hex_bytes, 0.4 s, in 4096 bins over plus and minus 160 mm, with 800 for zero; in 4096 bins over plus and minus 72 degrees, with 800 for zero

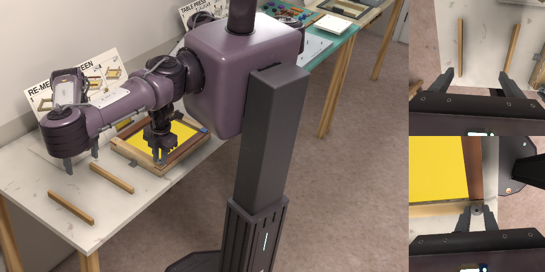R -80 1063 1244, 0 100 0, 81 0 -59, 24. L -304 965 1099, 0 100 0, 59 0 80, 90. Base. Camera 1131, 4 61 79, 100 -7 0

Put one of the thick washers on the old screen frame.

7FF80282D800800800FFF7FF7FC8018008008002EF800800800
